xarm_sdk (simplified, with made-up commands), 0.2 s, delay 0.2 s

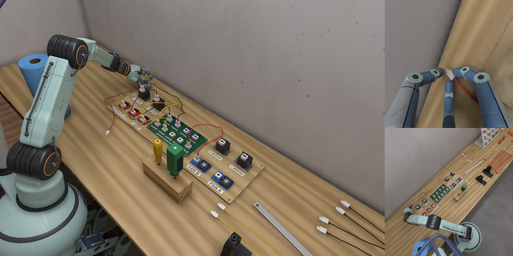R 638 249 883, 73 -15 -67, -65 14 -75, 22, tips 0 -19 147, 16 9 147, -17 10 146. Base. Camera -101 -732 1679, 55 48 -69, 68 -73 4
arm.set_servo_cartesian([637.8, 249.4, 883.3, -131.7, 0.4, -102.0])
arm.set_gripper_position(134)
arm.move_thumb(0.0, -19.2, 146.9)
arm.move_index(16.4, 9.5, 146.7)
arm.move_middle(-16.8, 9.8, 146.2)
base.move(0.0, 0.0, 0.0)

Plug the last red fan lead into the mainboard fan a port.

arm.set_servo_cartesian([643.4, 248.8, 878.4, -131.7, 0.4, -102.1])
arm.set_gripper_position(137)
arm.move_thumb(0.0, -19.4, 147.0)
arm.move_index(15.9, 9.8, 146.4)
arm.move_middle(-17.0, 10.0, 146.3)
base.move(0.0, -0.1, 0.0)
